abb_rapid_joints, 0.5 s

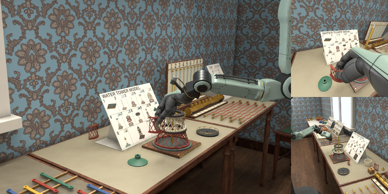R joints -35 -11 109 -36 -65 95, 514 185 965, 38 37 -85, 72 -69 2, 0, tips 19 47 148, 30 63 150, 8 63 150, -14 52 68. Torso joints 827. Base. Camera -189 1255 1348, 57 -79 -22, -81 -59 1
MoveAbsJ [-35.2,-10.9,109.3,-35.5,-64.7,95.2], vmax, fine, tool0;
g_MoveTo 0.0;
Set_thumb [19.2,46.7,148.2];
Set_index [30.0,63.5,149.9];
Set_middle [8.1,63.3,149.6];
Set_ring [-13.5,52.0,67.7];
Set_torso [826.9];
Set_base [0.0,0.0,0.0];

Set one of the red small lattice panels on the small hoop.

MoveAbsJ [-31.7,-7.7,110.8,-44.0,-78.9,106.0], vmax, fine, tool0;
Set_thumb [23.2,62.9,142.2];
Set_index [28.1,53.9,146.0];
Set_middle [7.4,56.1,146.1];
Set_ring [-13.5,51.3,67.8];
Set_base [-0.1,0.0,0.0];
